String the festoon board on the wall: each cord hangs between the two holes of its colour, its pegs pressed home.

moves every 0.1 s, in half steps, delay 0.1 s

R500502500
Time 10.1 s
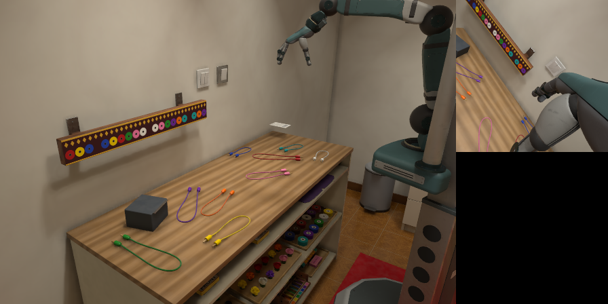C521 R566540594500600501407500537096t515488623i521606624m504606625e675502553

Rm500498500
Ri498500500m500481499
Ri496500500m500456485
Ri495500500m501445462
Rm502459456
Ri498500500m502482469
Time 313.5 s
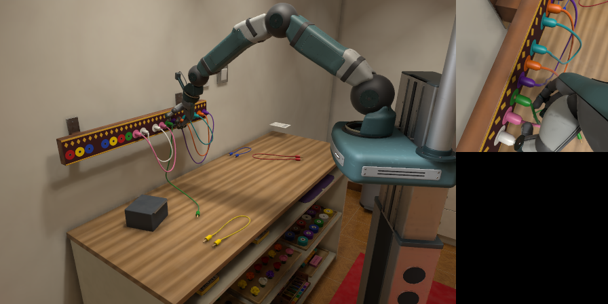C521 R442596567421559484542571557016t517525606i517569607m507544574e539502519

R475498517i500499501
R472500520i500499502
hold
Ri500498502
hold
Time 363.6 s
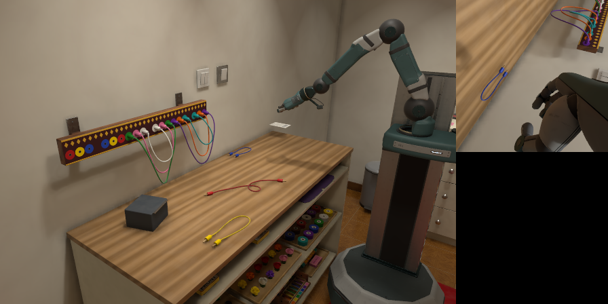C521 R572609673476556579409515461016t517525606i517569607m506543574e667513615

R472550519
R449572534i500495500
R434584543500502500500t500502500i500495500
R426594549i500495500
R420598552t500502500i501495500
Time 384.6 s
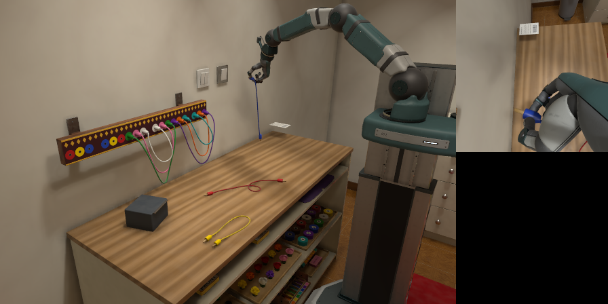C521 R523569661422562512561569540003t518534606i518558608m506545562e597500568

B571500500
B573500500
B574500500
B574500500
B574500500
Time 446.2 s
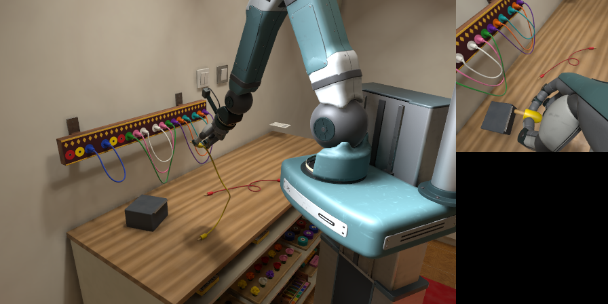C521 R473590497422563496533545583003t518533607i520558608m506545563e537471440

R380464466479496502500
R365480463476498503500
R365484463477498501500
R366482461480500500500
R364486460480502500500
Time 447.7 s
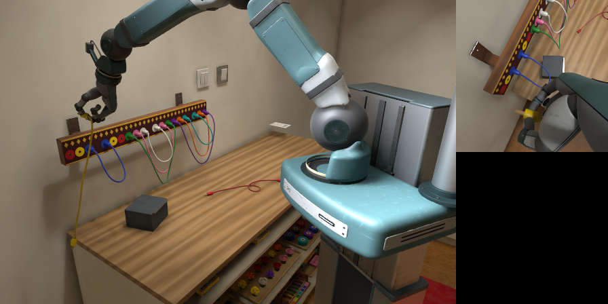C521 R399563475422558476536572559003t518533607i520558608m506545563e508484437

hold
hold
R503502507
hold
hold
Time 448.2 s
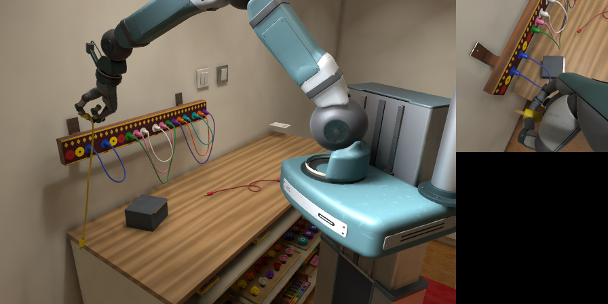C521 R399563475422558476535572559003t518533607i520558608m506545563e508484437

hold
hold
hold
hold
R502520518501498496500
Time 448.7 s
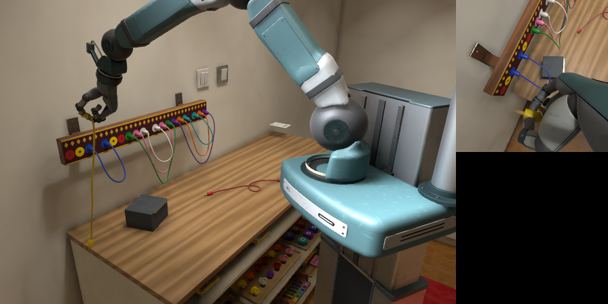C521 R399563475422558476535572559003t518533607i520558608m506545563e508484437

R505540538501496491500t503511494m500500499
R506552568500500490500
R507550593500506493500
R510550613501512496500
R515552616498516499500
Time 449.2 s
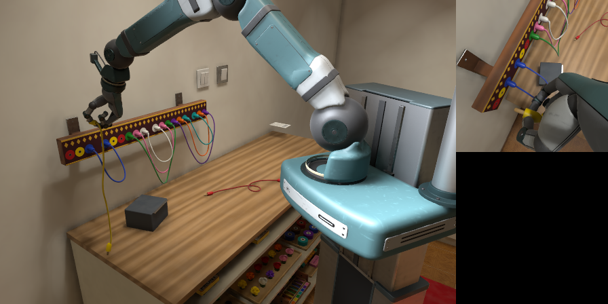C521 R400573487426563477540569560003t520533606i520558608m506545562e503490444

R531558598499516502500
R545562574499514502500
R549556559499512502500
R540550551499512502500
R513556541500508500500
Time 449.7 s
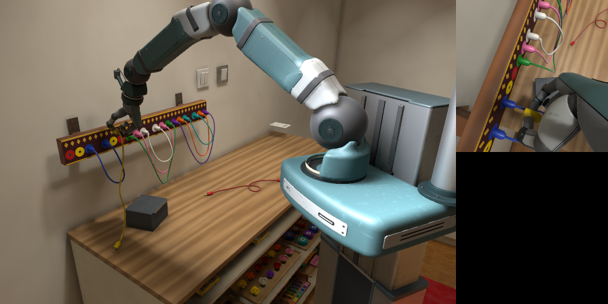C521 R408587511424563486548569553003t520533606i520558608m506545562e501498455

R491568540
R475554539
R472528532
R484508516502500501500
R495502504
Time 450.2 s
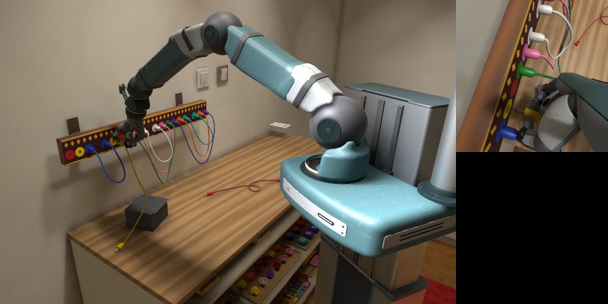C521 R405600520424564489550569552003t520533606i520558608m506545562e496509461

Rt500510495i501489493
hold
hold
hold
hold
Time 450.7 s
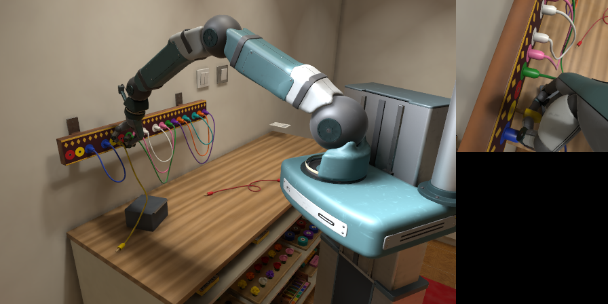C521 R404600521423563489550569552003t519533606i519558608m506545562e496510462

R498500499
hold
R500502500
hold
hold
hold
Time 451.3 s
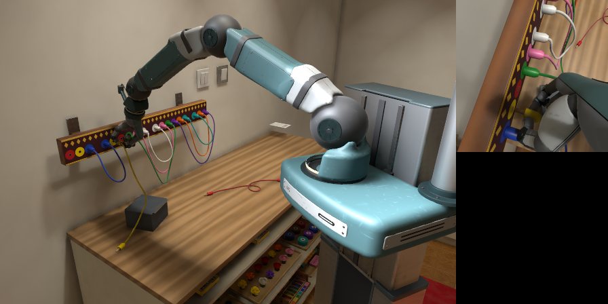C521 R404600520423563489550569552003t519533606i519558608m506545562e496510461

R500504500503494500500
R499504502504488498500
R498502503504490498500
R497502505
R495502507
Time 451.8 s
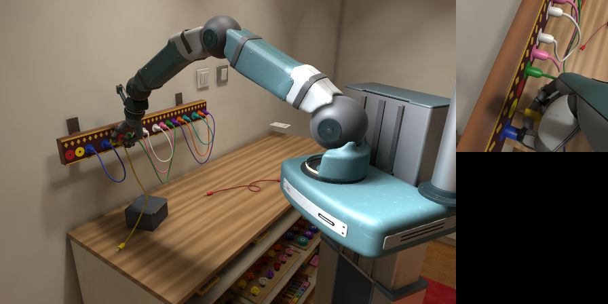C521 R404600521425564486547567557003t519533606i519558608m506545562e496511462

R494502505
R495502504
hold
hold
hold
hold
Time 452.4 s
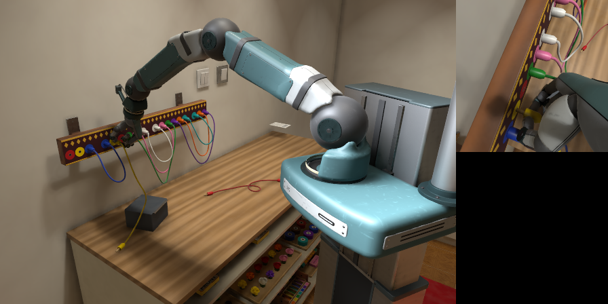C521 R403600521425564486547567557003t519533606i519558608m506545562e495512462

Rt500513494i502487492m500500501
Rt501521488i504480486
R500500503t502525484i505477482
Ri506476481
R497500505t503526483
R494500508m500500499
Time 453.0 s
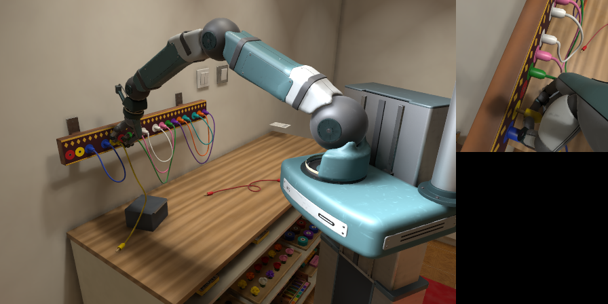C521 R403600521425565486547567557003t519534606i518558608m506545563e495512462

R491500509
R490500510
R489500509
R489500509
R487500511
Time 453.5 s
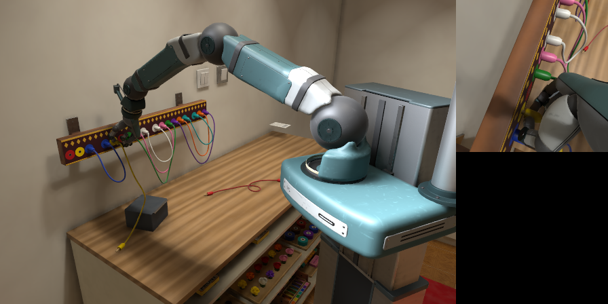C521 R401600523425565486547567557002t518534606i518558608m506545562e494515463

R486500512
hold
hold
hold
hold
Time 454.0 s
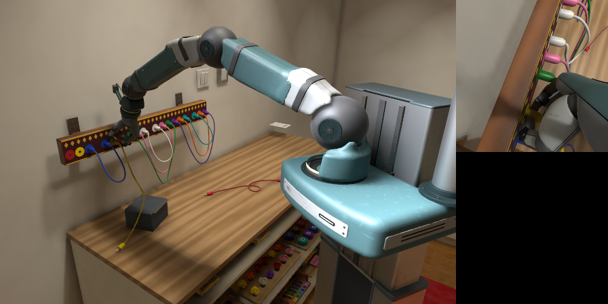C521 R400600524425565486547567557002t518535606i518558608m506545562e494517464

R498500503t502517490i504482488
R500500500t501504498i501495498
Rt500498500i500501500
R500500500t500496501i500503500
R501502498t499494500i499507500m500500501
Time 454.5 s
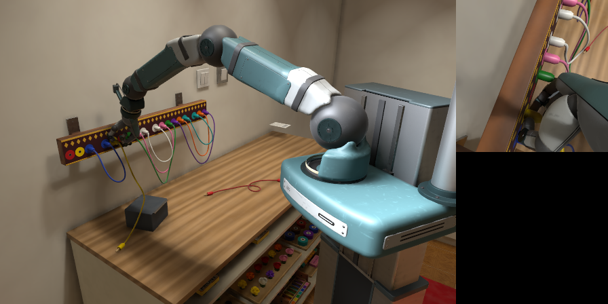C521 R400600524425564486547567557005t518533607i518560609m506545562e494516463

R503502500t499491500i499510499m500499505
Rt500495500i499510499m500498507
Rt500498500i499507499m500498508
Rm500500506
R502504501m500500504
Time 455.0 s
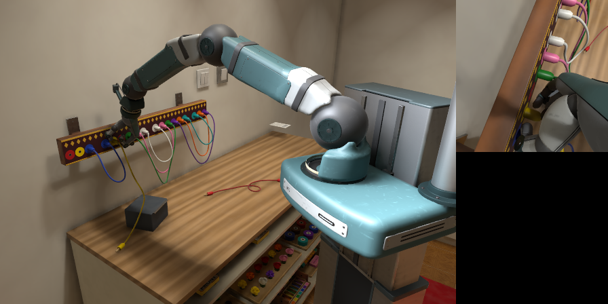C521 R400600523425564486547567557017t517525607i517571607m506543571e494515463

Rm500500503
R509500501i500500499
R524488500500502500500i500499500
R543476499i500499500
R560462499501502498500i500499501
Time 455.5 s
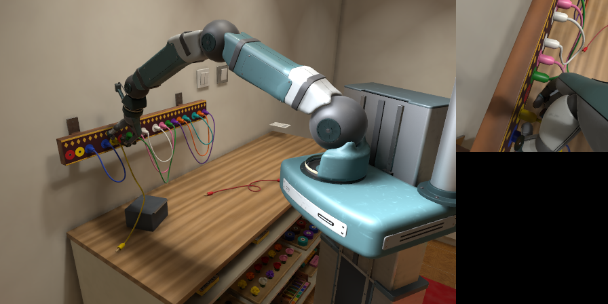C521 R403598523425564487548567556017t517525607i517571607m506543574e495513463

R567456489504494498500i500499501
R568464460512474496500i500498501
R566478434521456495500
R554498423526448494500i500499500
R542518424526446494500
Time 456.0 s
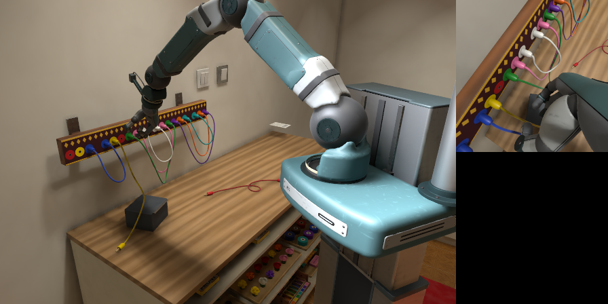C521 R421589513430568479535559573015t517525607i517569608m506543574e507493456

R534540428527444493500
R532556434529444491500
R533572440530446492500
R532588444532446493500
R527602445533446492500
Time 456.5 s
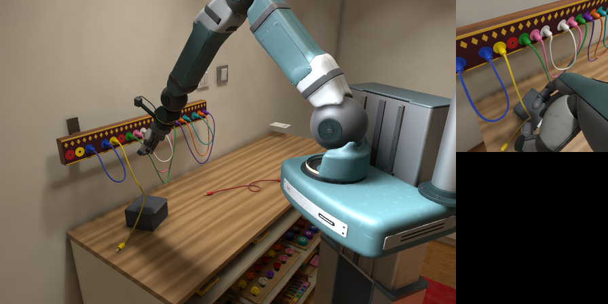C521 R432606493451581468490531595015t517525607i517569608m506543574e509488451

R519610445533446492500
R511612444533448492500
R502614445533448492500
R492610450531448490500
R479604461531448490500
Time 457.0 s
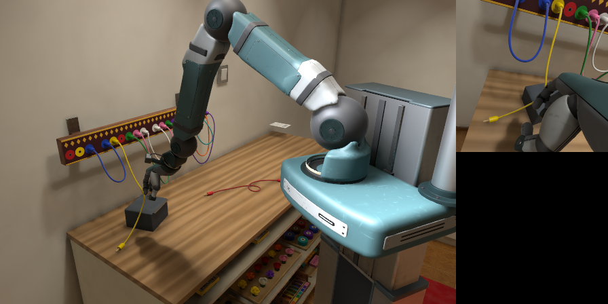C521 R436633480471592475450507586015t517525607i517569608m506543574e498500453

R465594473533448489500
R449584486532448486500
R433572504532450483500
R423568519528452481500
R423568526526458481500
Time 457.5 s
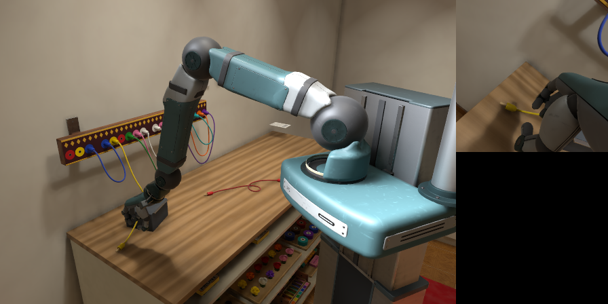C521 R423656477492600495416495553015t517525607i517569608m506543574e485522453

R434568527520466485500
R459560520511480491500
R480546510504492498500
R494524505502498501500
hold
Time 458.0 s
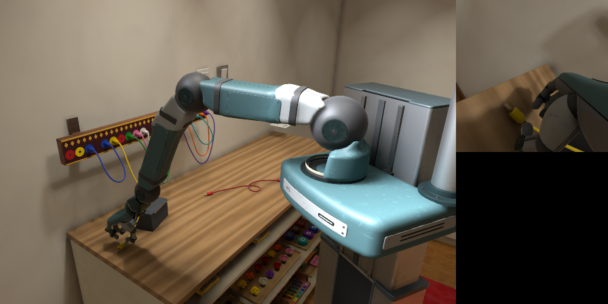C521 R412671482502600507406499534015t517525607i517569608m506543574e480542454

hold
R500512490t500502500i500497500
R497522480500498500500t500503499i500497499
R497528483500496500500t501511496i502489495m500500498
R497526493t501503498i501496498m500500499
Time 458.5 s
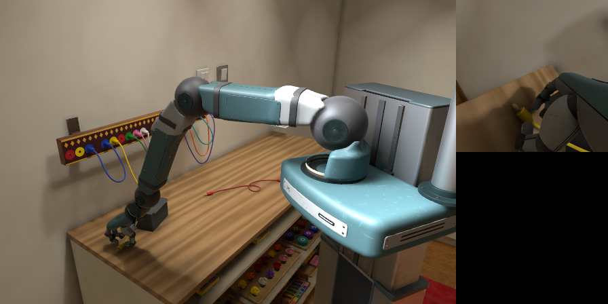C521 R411674480501600507406499533012t517528606i517566607m506543574e479545453

R500518500t501509497i502491497m500500498
Rt500496501i499505503m500501501
Rt500495502
R500504500t499494503i498506503
Rt499497502i499502501m500500501
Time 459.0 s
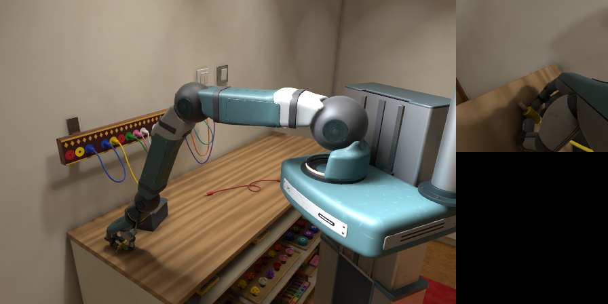C521 R411676480501600507405498532010t518529606i518565608m506544574e479548452

Rt500500501
Rt501505500i501494500
hold
Rt500504499i501494499
Ri501494499
R500502500t499498499i500498499
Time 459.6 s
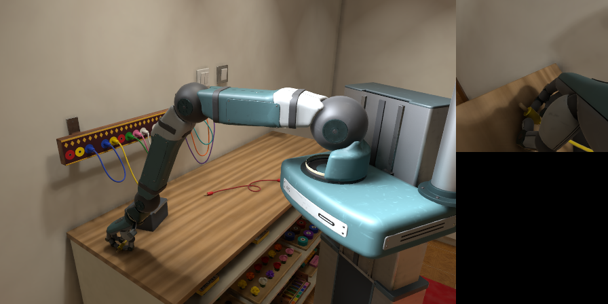C521 R411676480501600507405498532005t518532607i518561608m506544574e479548452

Rt500500499i500498499m500500498
Rm500500497
Rt501503499i500498499m500500497
Rm500500497
Ri500497499m500500497
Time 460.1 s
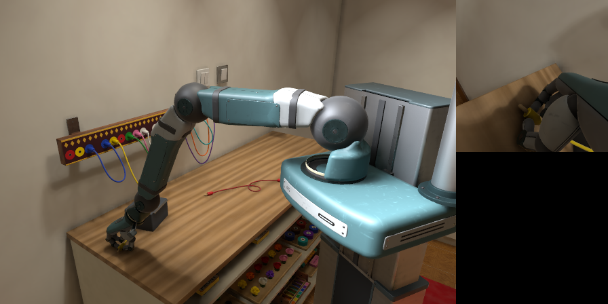C521 R411676479501600507405498532005t518531606i518559608m506544572e479548452

R499502502497504500500m500500497
R500502503490514503500
R502504501483524507500
R502504501476536513500
R502504501473544517500
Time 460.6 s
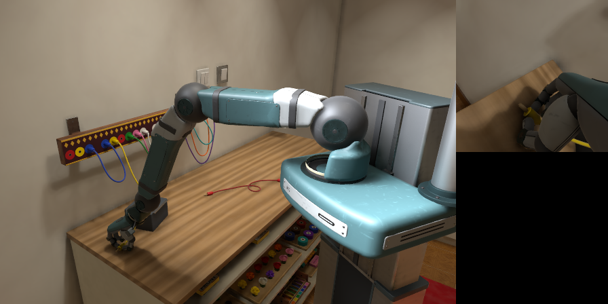C521 R411676479499600501409499541004t518532606i518559608m506544568e479548453

R503506502471546521500
R504506501471546524500
R503506500471544526500
R502506501474542530500
R502506501474540536500
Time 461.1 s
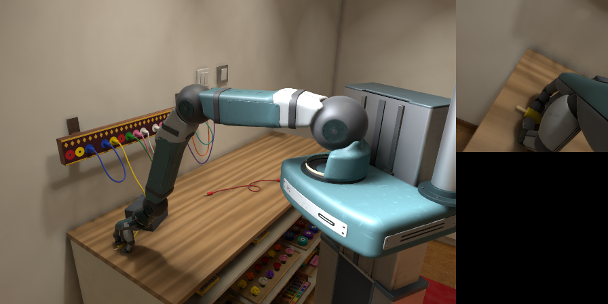C521 R411677478475595479434498575004t518532606i518559608m506544568e480550454

R502508501476536537500
R503508500482526532500
R503508500488518524500
R500506500494510513500
R500506500
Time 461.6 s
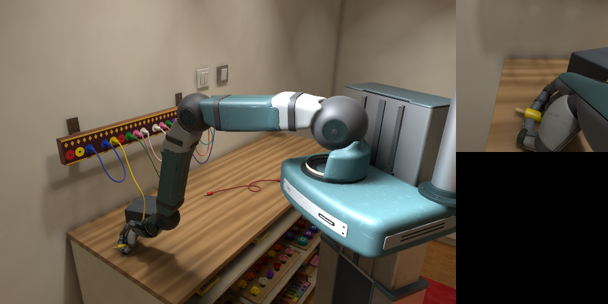C521 R410676478443578475458498591004t518532606i518559608m506544568e480555455

R500506500500500500500
hold
hold
R500478500t500502499i501495499
R501446498t500506498i501492497m500500499
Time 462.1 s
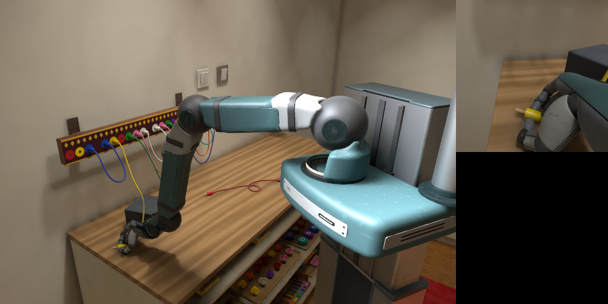C521 R410676478441576475459498591004t518532606i518559608m506544568e480556455

R502410497502498497500t500510495i502489494m500500498
R510388493505494493500m500500497
R515374489504492491500t501511495i503488494
R518368486505492489500i502488494m500501498
R517366483505490489500m500501498
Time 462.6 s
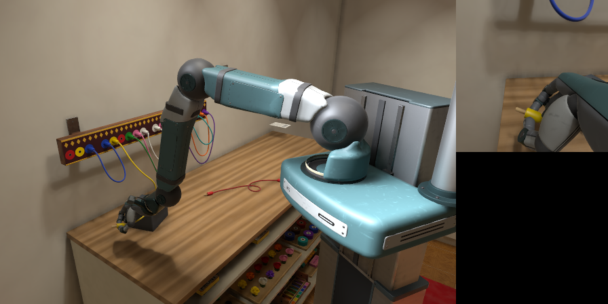C521 R412652477444579475456498590002t518533606i519558608m506544565e482530453

R518366481504492488500
R518368478495498494500
R518376471484508498500
R519402462469522502500
R517428458456534503500
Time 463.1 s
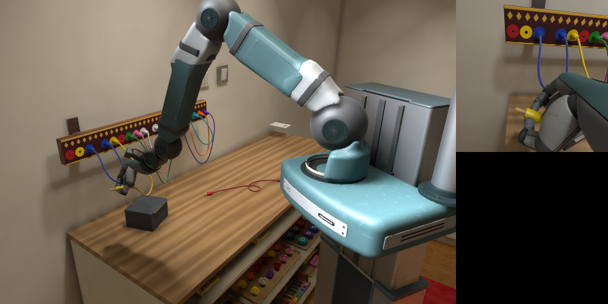C521 R418617472450582472455503589003t518533606i518558608m506545563e496497445

R492434477451540500500
R465428504452544495500
R444432527455548495500
R434446541457550494500
R434468551459550495500
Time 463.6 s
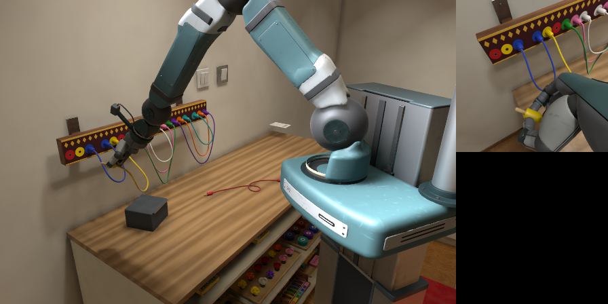C521 R411595469435566462494545589003t518533606i518558608m506545563e505487439

R439492558462552495500
R449514562465554494500
R455528566466554496500
R452536574473548496500
R445536577480538498500
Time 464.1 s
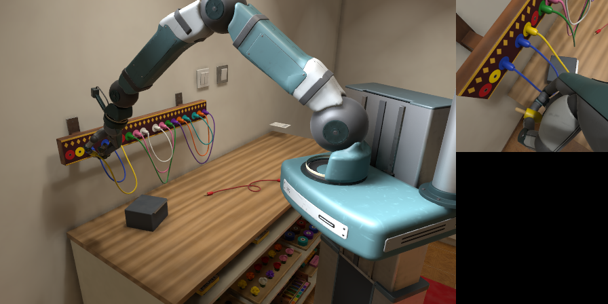C521 R396594482424560475532569565003t518533606i518558608m506545563e496497445

R452530564488524499500
R464518543
R481506523
hold
hold
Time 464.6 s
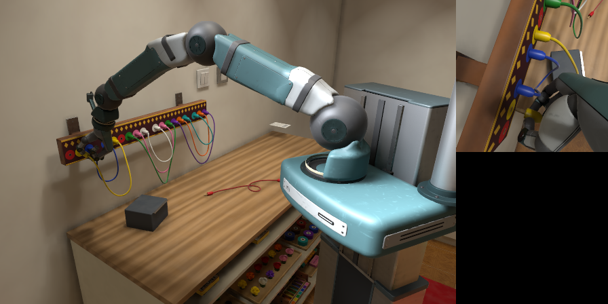C521 R385601495421559484545574551003t518533606i518558608m506545563e488514451

R500502500500502500500
hold
hold
hold
hold
